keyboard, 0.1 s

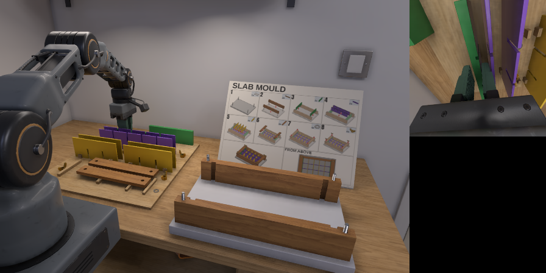R -297 386 981, 0 100 0, -29 0 -96, 17. Base. Camera 463, 0 39 92, 100 -1 0

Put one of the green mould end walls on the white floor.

> f1
